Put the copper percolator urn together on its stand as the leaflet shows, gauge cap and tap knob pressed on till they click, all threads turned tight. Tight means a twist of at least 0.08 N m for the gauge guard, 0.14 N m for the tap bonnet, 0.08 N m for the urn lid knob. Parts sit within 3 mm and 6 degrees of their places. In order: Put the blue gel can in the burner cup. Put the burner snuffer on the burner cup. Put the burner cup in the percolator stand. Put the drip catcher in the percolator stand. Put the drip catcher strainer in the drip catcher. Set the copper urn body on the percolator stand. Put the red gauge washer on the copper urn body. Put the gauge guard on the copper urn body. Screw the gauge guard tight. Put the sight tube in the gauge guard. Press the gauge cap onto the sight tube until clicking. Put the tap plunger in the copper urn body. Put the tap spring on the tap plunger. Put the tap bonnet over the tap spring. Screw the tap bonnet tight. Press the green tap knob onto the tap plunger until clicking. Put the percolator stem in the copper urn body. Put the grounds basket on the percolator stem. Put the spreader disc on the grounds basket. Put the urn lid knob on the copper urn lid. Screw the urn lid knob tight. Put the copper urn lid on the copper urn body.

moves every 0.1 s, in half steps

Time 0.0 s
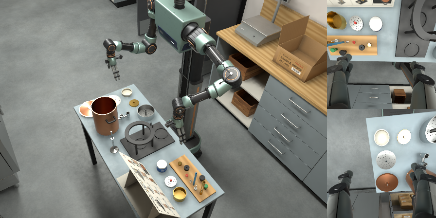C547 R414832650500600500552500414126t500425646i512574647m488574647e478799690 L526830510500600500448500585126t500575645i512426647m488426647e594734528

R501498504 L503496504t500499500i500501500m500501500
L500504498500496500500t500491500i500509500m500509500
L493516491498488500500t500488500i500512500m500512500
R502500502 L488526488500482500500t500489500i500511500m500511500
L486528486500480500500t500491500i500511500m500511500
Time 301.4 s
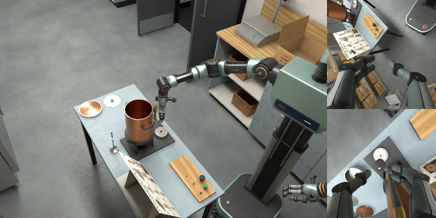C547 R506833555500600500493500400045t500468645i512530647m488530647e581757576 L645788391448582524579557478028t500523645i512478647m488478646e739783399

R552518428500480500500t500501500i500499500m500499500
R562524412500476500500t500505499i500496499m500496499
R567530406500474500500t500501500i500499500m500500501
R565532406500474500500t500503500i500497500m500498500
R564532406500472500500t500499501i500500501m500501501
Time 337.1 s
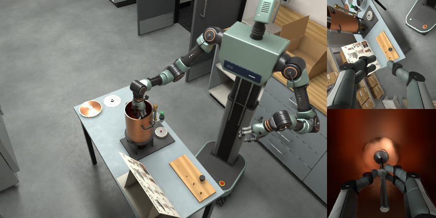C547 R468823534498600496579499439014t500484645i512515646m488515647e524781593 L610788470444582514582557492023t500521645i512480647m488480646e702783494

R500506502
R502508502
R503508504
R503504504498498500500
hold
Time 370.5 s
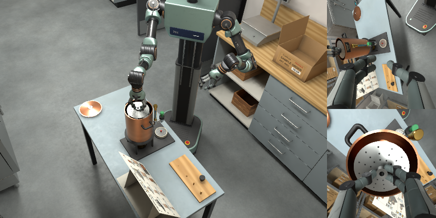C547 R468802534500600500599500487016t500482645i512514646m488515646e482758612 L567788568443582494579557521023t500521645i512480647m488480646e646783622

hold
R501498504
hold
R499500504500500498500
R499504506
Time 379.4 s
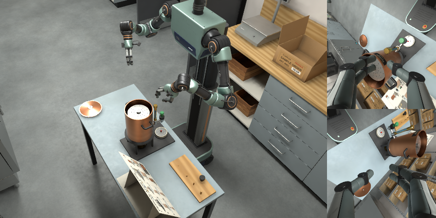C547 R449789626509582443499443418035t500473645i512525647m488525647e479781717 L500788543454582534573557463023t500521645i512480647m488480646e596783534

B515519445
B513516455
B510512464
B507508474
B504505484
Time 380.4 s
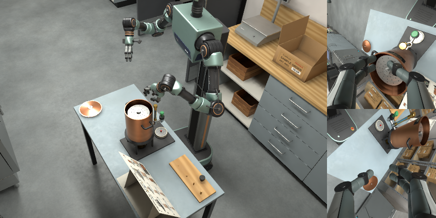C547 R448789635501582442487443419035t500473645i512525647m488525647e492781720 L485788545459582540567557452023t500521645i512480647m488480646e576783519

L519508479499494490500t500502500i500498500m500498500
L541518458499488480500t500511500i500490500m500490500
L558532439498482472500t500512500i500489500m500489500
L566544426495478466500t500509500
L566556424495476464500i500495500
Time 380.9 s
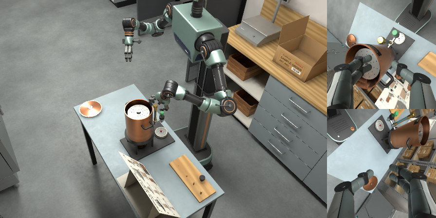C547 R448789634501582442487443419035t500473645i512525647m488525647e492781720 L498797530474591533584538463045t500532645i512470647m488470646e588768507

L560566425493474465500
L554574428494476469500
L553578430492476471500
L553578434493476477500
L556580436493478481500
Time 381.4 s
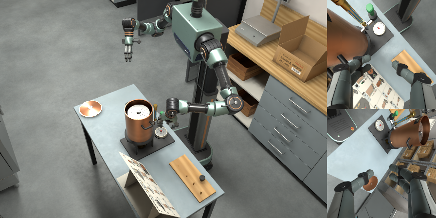C547 R447789634501582442487443419035t500473645i512525647m488525647e492782720 L513818510492597524598512483046t500532645i512469647m488469646e596761504

L556578438494478485500
L558580439492478487500
L562580437492478489500
L564576440493478491500
L569572442491478493500
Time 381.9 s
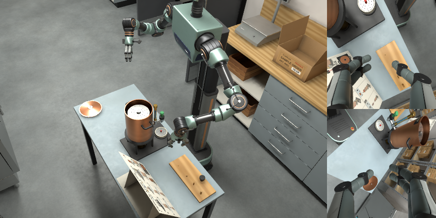C547 R447789634501582442487443419035t500473645i512525647m488525647e492782720 L527838495498598519600501501046t500532645i512469647m488469646e602759506

L575572443489478493500
L579568444489480495500
L583566446490480497500
L585564446488478498500
L586562448488478498500
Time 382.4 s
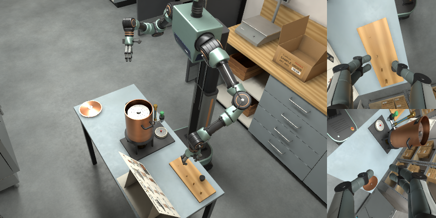C547 R447789634501582442487443419035t500473645i512525647m488525647e492782720 L551859478500600508597498523046t500532645i512469647m488469646e607757508

L586560450488478498500
L582556452488478500500
L569548460490482499500
L550536471494488499500
L524518486496494499500
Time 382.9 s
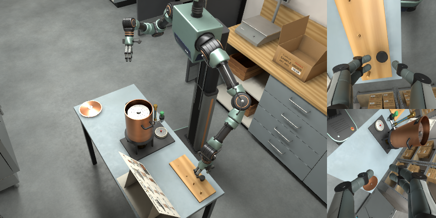C547 R447789634501582442487443419035t500473645i512525647m488525647e492782719 L569872467500600501592500538046t500532645i512469647m488469646e609763513

hold
hold
hold
hold
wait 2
L500496502
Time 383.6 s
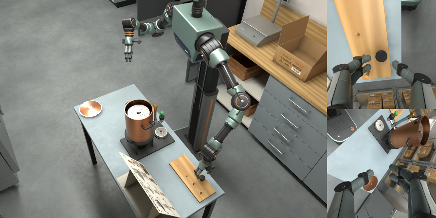C547 R447789634501582442487443419035t500473645i512525647m488525647e492782719 L569872467500600500592500538046t500532645i512469647m488469646e609763513

hold
hold
hold
L503520504
L503540504t500497500i500503500m500503500
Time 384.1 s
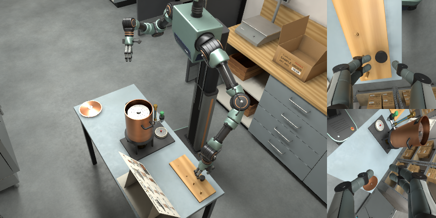C547 R447789634501582442487443419035t500473645i512525647m488525647e492782719 L569874467500600500592500538046t500532645i512469647m488469646e608765514

L501548504m500502500
L500540502i500503500m500503500
L500524502t500495500i500505500m500504500
L502508502t500495500i500505500m500504500
Lt500495500i500505500m500504500
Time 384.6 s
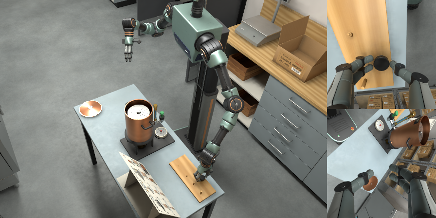C547 R447789634501582442487443419035t500473645i512525647m488525647e492782719 L569883467500600500592500538034t500526645i512475647m488474646e602773518

L502498502t500495500i500505500m500504500
Lt500495500i500505500m500504500
Lt500495500i500505500m500504500
Lt500501500i500501500m500504500
Lt500496499i500504499m500502500
Lt500490496i500508497m500506498
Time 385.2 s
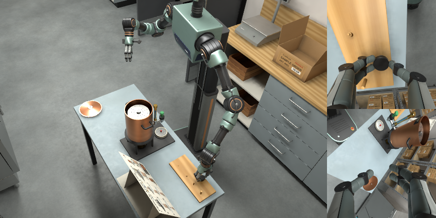C547 R447789634501582442487443419035t500473645i512525647m488525647e492782719 L569883467500600500592500538029t500524646i512478647m488478647e602773518

Lt500485494i500510496m500508497
Lt500486495i500510497
Li500511497m500509498
L500494502500498502500t500487496m500510497
L500476502500496502500
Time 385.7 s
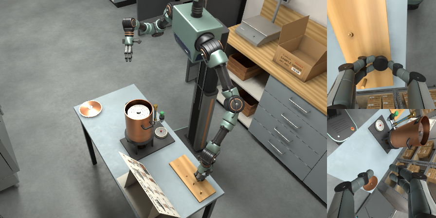C547 R447789634501582442487443419035t500473645i512525647m488525647e492782719 L569882467500600500592500539026t500522645i512479647m488478646e602773518

L496456503500492500500t500486496
L480444505500476500500
L463438507500456500500
L447432508500442500500
L435430509500436500500t500486495i500513496m500511497
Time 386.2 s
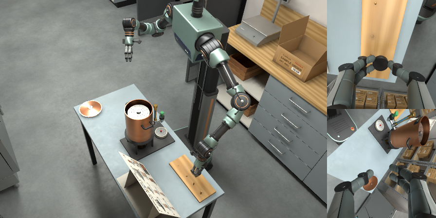C547 R448789634501582442487443419035t500473645i512525647m488525647e492782719 L559866468500600500573500569026t500521645i512478647m488478646e608762512

L429430512502434500500t500485495
L427430512502432500500
L425430513500430500500
L427434512500432500500
L427434512500434500500
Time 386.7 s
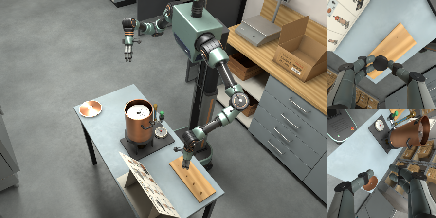C547 R447789634501582442487443419035t500473645i512525647m488525647e492782719 L539848471500600500519499598026t500521645i512479647m488478646e604758506

L425434513500432500500
L425436513500432502500
L425438513500432502500
L423436513500432500500
L423436515500432500500
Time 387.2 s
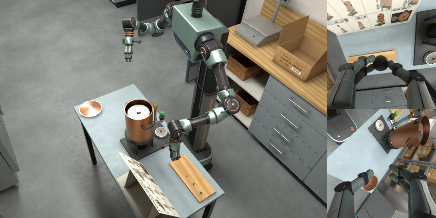C547 R447789634501582442487443419035t500473645i512525647m488525647e492782719 L520833473500600501463499593026t500521645i512479647m488478646e592765506

L427438514500434500500
L431440512500438500500
L441448510500448500500
L459462510500462500500
L481480507500480500500
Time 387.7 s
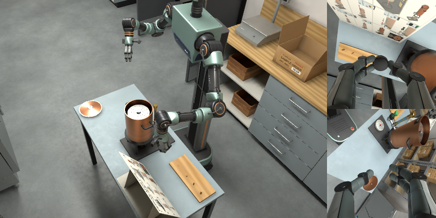C547 R447789634501582442487443419035t500473645i512525647m488525647e492781720 L503819476500600501422499563026t500521645i512479647m488478646e575773509

hold
hold
hold
hold
hold
B501499497
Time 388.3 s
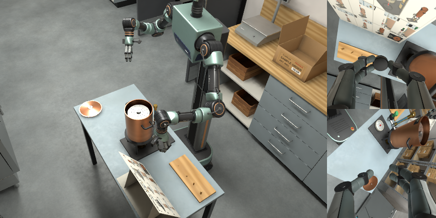C547 R447789634501582442487443419035t500473645i512525647m488525647e492781720 L503819476500600501421499561026t500521645i512479647m488478646e574774509

B505497489
L500498502 B510494476
B515492464
B520489453
B524486443
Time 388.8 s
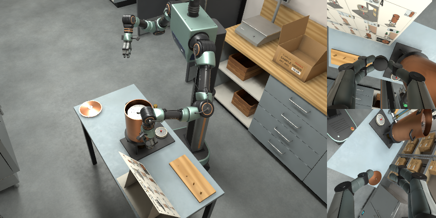C547 R442788647494582443479443421035t500473645i512525647m488525647e495782727 L480819484499600501427499569026t500521645i512479647m488478646e554774509

B527483436
B529482430
L505494503498500500500 B531480425
L505496503 B531480424
B532480421
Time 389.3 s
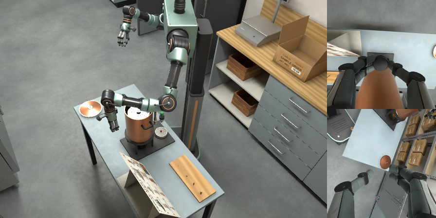C547 R432789682480582446459443429035t500473645i512525647m488525647e505781746 L426819515500600500448500585026t500521645i512479647m488478646e505774520

B531481424
B529482429
B526484437
B522486447
B519489455
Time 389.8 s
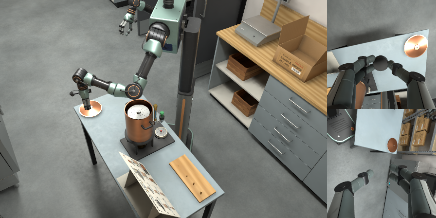C547 R432789717467582453442443442035t500473645i512525647m488525647e519781761 L384819557500600500471500596026t500521645i512479647m488478646e462774541

B513492467
B508495479
B503498491
L503498495
hold
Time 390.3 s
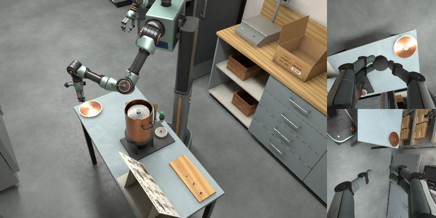C547 R434789727464582455438443446035t500473645i512525647m488525647e523781764 L375818570500600500478500597026t500521645i512479647m488478646e451774549

hold
hold
hold
hold
hold
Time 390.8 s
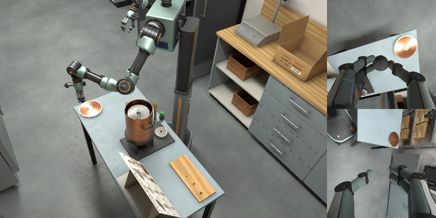C547 R434789727464582455438443446035t500473645i512525647m488525647e523782763 L375819570500600500478500597026t500521645i512479647m488478646e451774549

hold
L501516518500492500500
L497538539500484500500
L494556555500478500500
L491566568500472500500
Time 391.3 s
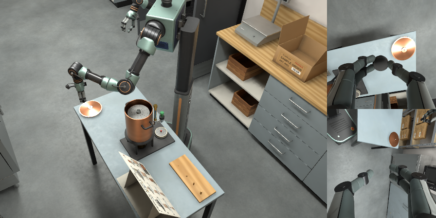C547 R434789726464582455438443446035t500473645i512525647m488525647e523782763 L375824575500600501470500595026t500521645i512479647m488478646e451780558

L492568572500470500500
L493568568498472502500
L495570567498472502500
L494572570500470500500
L491570568500470500500
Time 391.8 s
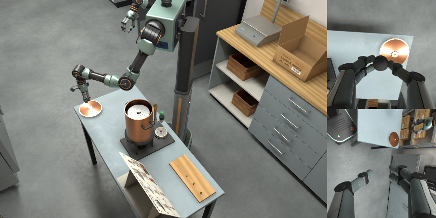C547 R434789726464582455438443446035t500473645i512525647m488525647e523781763 L372844594500600500445500584026t500521645i512479647m488478646e450790580

L493570566500472502500
L493572566500472502500
L495574561500472502500
L495566549500474502500
L497562535500480500500
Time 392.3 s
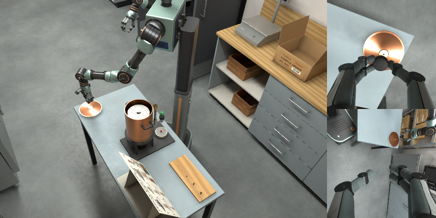C547 R434789727464582455438443446035t500473645i512525647m488525647e523781763 L370866612501600500424500565026t500521645i512479647m488478646e446790597

L499550518500488500500
L501538504
L504522499
hold
hold
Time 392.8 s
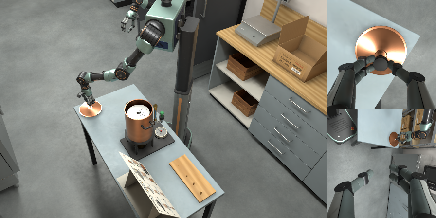C547 R434789727464582455438443446035t500473645i512525647m488525647e523781764 L369875615501600500420500560026t500521645i512479647m488478646e442787600

hold
hold
hold
L500498498
L499498496
hold
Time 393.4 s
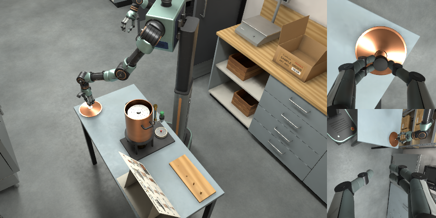C547 R434789727464582455438443446035t500473645i512525647m488525647e523781764 L369875615501600500420500561026t500521645i512479647m488478646e442787600

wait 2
L504500499
L504504501498500500500
L504508501
L502508502
L502508500
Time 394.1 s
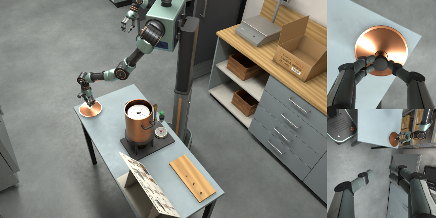C547 R434789727464582455438443446035t500473645i512525647m488525647e523781764 L369877615501600500420501561026t500521645i512479647m488478646e441787601

L502506498
L502506498
L502506498
L502504500t500486495i500512496m500512496
L502502500
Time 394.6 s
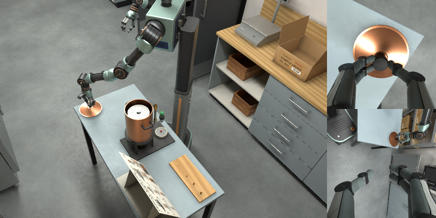C547 R434789727464582455438443446035t500473645i512525647m488525647e523781764 L369879615501600499420501561026t500521645i512479647m488478646e440786602

L502498500
hold
hold
hold
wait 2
L504498497500508500500
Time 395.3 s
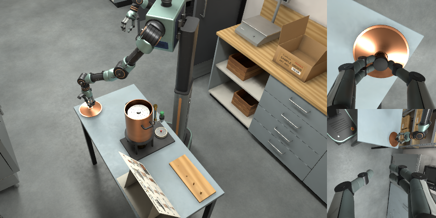C547 R434789727464582455438443446035t500473645i512525647m488525647e523781763 L369879615501600500421501561026t500521645i512479647m488478646e440786602

L504498497500522500500
L504500497500556500500
L504500497500590500500
L504500497500606500500
L504500497500610500500
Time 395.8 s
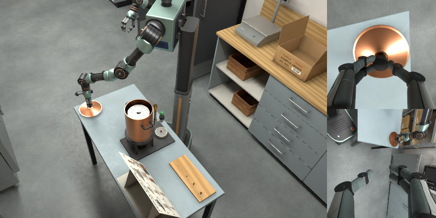C547 R434789727464582455438443446035t500473645i512525647m488525647e523781764 L370879615500600499478501598026t500522645i512479646m488478646e440786602

L503500495502608500500
L503500495502608498500
L503500495500610500500
L504500497500610500500
L502500498500610500500
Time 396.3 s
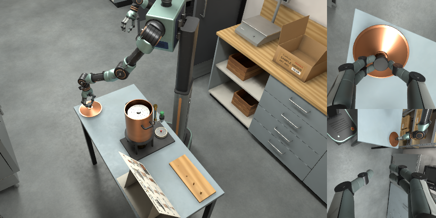C547 R434789727464582455438443446035t500473645i512525647m488525647e523781763 L370879615500600500571500570026t500522645i512479646m488478646e441787601

L502500498500606500500
L502498498500608500500
L500500498500610500500
L500500498500608500500
L500498498500610500500
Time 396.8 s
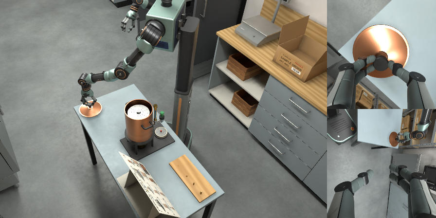C547 R434789727464582455439443446035t500473645i512525647m488525647e523781763 L370879615500600499597500477026t500522645i512479646m488479646e441787601

L500498500500608500500
L500500500502610498500
L500500500502608498500
L502498500500608500500
L502498500500608500500
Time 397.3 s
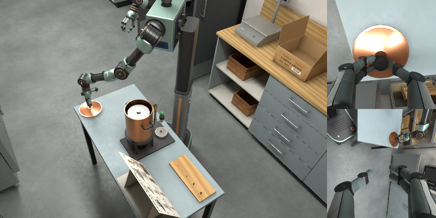C547 R434789727464582455438443446035t500473645i512525647m488525647e523781763 L370879614500600499540499408026t500522645i512479646m488479646e441786601

L502500502500606500500
L502498502502608500500
L502498502502608500500
L502500500500608500500
L502498498500608500500t500488496i500508498m500508498
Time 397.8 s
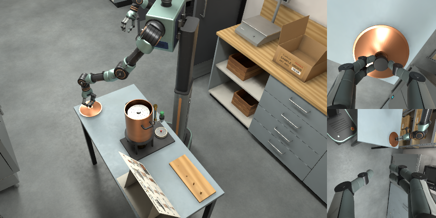C547 R434789727464582455438443446035t500473645i512525647m488525647e523781764 L370879615500600500436500423026t500522645i512479646m488479646e441786601

L504498499500608500500t500496499i500503500m500503500
L504498497500602500500t500501500i500499500m500499500
L504498497500566500500t500502500i500498500m500498500
L504498497500524500500t500503500i500497500m500497500
L502498498500464500500t500504500i500496500m500496500
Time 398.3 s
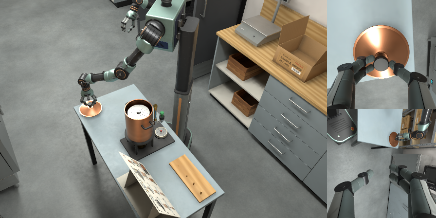C547 R434789727464582455438443446035t500473645i512525647m488525647e523781764 L370879615500600500404500472031t500525646i512477647m488476646e441787601

L502498498500416500500t500506500i500494500m500494500
L502496500500394500500m500496500
L502496500500388500500t500503500
L502498500500388500500
L502498500498390500500
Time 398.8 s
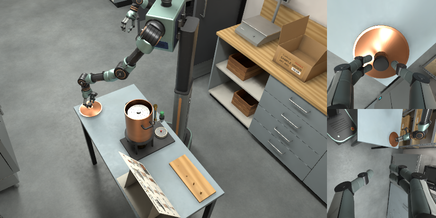C547 R434789727464582455438443446035t500473645i512525647m488525647e523781764 L370879615501600500474500403042t500531646i512471647m488471646e441787601

L502498498498388502500
L502498500500390502500
L502498498500388500500
L502498498500390500500
L502498498500390502500
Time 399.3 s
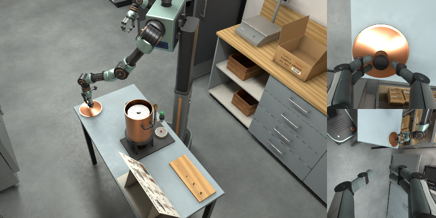C547 R434789727464582455438443446035t500473645i512525647m488525647e523781764 L370879615501600500570499429042t500531646i512471647m488471646e441786601

L502498500500392502500
L502496500500390500500
L502498500500388500500
L502498500500388500500
L502498498500388502500
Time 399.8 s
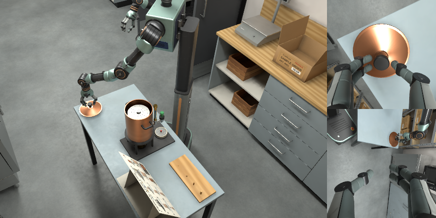C547 R434789727464582455438443446035t500473645i512525647m488525647e523781764 L370879615501600500597499523042t500531646i512471647m488471646e441786601

L502498498500390502500
L502498498500388500500
L502498500500390500500
L502498500498388500500
L502498500498390500500
